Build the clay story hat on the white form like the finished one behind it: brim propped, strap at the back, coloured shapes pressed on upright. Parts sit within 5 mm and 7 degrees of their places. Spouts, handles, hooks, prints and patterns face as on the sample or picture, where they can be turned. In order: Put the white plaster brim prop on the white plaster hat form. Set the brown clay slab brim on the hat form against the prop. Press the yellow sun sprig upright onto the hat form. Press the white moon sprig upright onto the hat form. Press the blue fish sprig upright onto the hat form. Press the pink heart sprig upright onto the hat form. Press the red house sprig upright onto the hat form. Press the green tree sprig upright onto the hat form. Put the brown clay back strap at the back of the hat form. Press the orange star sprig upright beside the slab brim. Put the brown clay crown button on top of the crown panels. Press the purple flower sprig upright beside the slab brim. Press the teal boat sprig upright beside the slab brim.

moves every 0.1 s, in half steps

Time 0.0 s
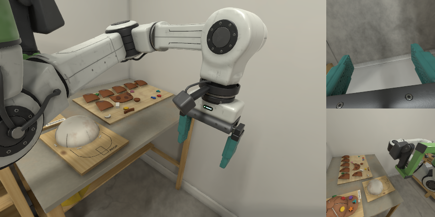C528 R527562318500600500424500565094e473514379

hold
R500496500
R500488500e500490500
R500478500e500478500
R500468500e500466500
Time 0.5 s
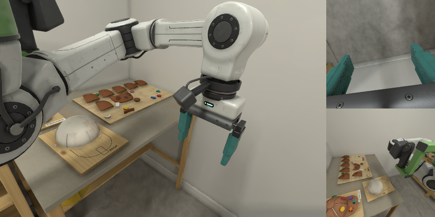C528 R527559318500600500424500565094e473512379

R499458498e500458500
R499448498e500454500
R500446500e500452500
R500450500e500452500
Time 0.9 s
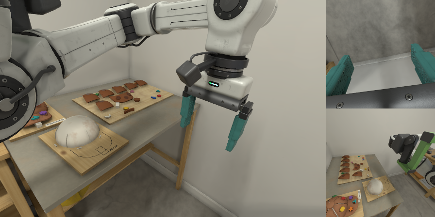C528 R527549318500600500424500565094e473502379

R500452500e500452500
R500454500e500454500
R500454500e500456500
R500458500e500458500
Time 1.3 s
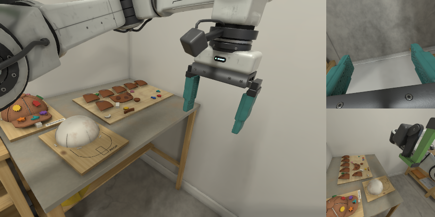C528 R527539318500600500424500565094e473492379

R500458500e500458500
R500456500e500456500
R499454498e500456500
R499458498e500458500
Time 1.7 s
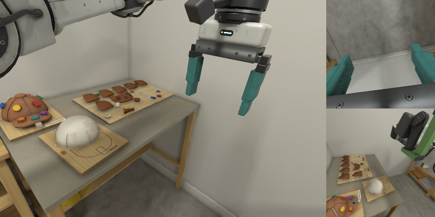C528 R527531318500600500424500565094e473483379

R500462500e500462500
R500462500e500462500
R500464500e500462500
R500460500e500460500
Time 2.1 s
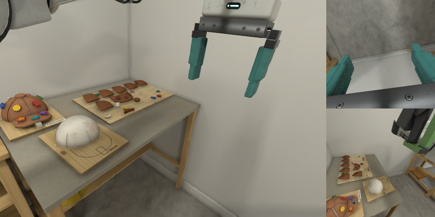C528 R527522318500600500424500565094e473475379

R500458500e500460500
R499460498e500462500
R499464498e500464500
R500464500e500464500
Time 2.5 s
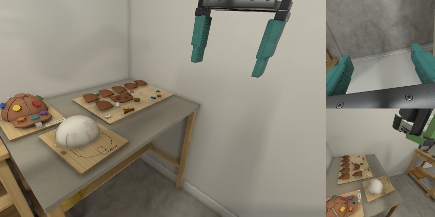C528 R527515318500600500424500565094e473467379

R500466500e501466502
R498476501e501470502
R498488501
R500496500
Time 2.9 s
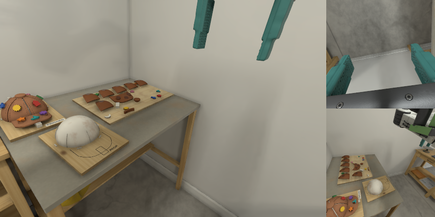C528 R527509318500600500424500565094e473461380

hold
hold
hold
R500500500
R505506507500498500500
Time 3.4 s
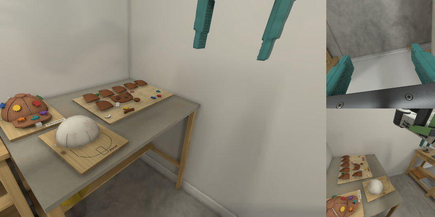C528 R527509318500600500424500565094e473461379

R508516516500494500500
R516536535500486500500
R523554549500478500500
R526570561500474500500
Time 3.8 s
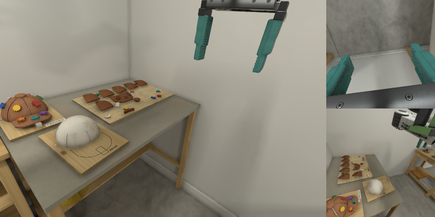C528 R529515323500600500420500559094e471466381

R521580567500470500500e472542515
R513588568500466500500e469544514
R504590565502464499500e466546513
R491594561502466499500e460552513
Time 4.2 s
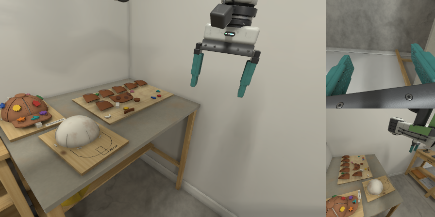C528 R533535338499600500407500537094e465476384

R481596557500466500500
R468594551499464498500
R458594542502464499500e443554507
R447592535502464499500e438544505
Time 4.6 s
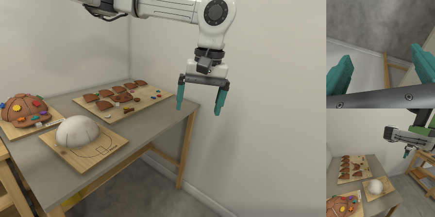C528 R528553348500600499401500515094e454488386

R441588529500466500500
R438580522500470500500
R443564513500476500500
R458544508500484500500
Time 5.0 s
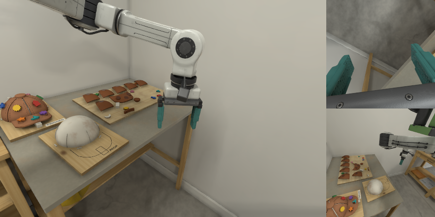C528 R515572354500600500401500489094e440498386

R474526504500490500500
R487512501
hold
hold
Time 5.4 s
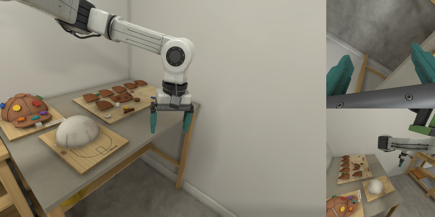C528 R511576354500600500401500485094e436500385

hold
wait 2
B501498502
B503494505
B505490510
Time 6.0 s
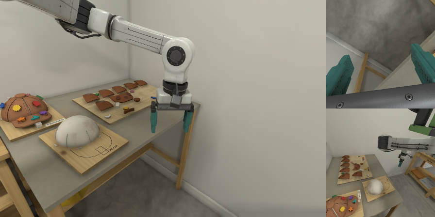C528 R511576355500600500401500484094e437500386

B507486514
B509482517
B511478521
B513474525
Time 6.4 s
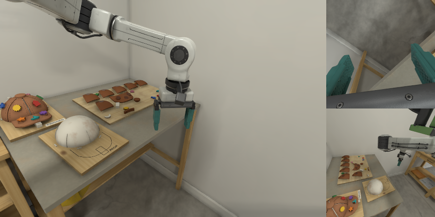C528 R513576359500600500402500479094e437500386

B515471529
B518467532
B520463535
B521460539
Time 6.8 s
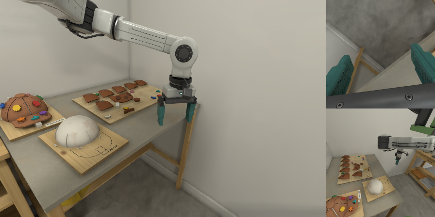C528 R517576369500600500405500469094e438500387

B522457542
B524454545
B527452548
B528449551
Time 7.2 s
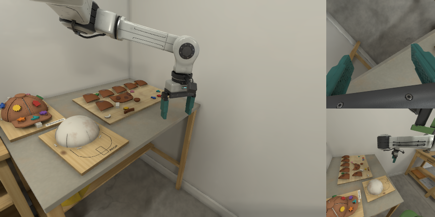C528 R519576381500600500410500455094e438500388

B529446553
B531444555
B532442557
B533441558
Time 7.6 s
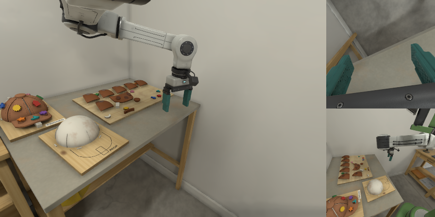C528 R519576395500600500418500443094e439500389

B534439560
B535438562
B535437563
B535436563
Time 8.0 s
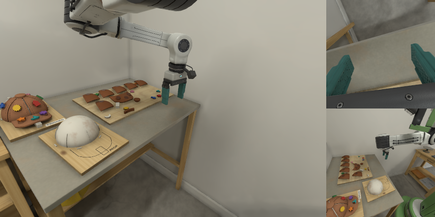C528 R517576414500600500432500427094e439500391

B536435564
B537435564
B537435564
B536435564
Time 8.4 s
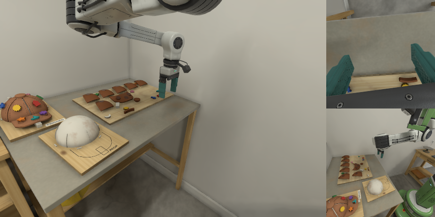C528 R511576430500600500448500415094e439500393

B536435564
B536436563
B535437562
B534438561
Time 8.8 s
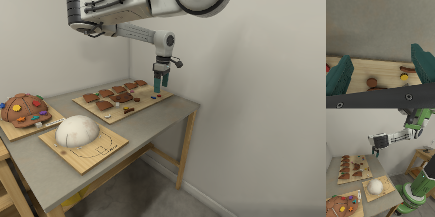C528 R502576445500600500465500406094e439500395

B533440560
B533442558
B532443556
B530445555
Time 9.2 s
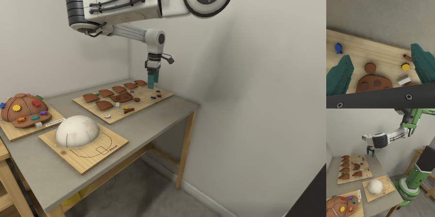C528 R492576457500600500482500402094e438500397

B528447552
B527450549
B526452547
B524455544
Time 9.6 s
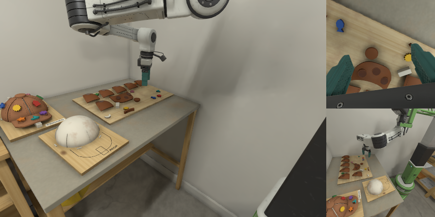C528 R481576466500600500497500400094e437500398

B522458541
B521462537
B519465534
B516468531
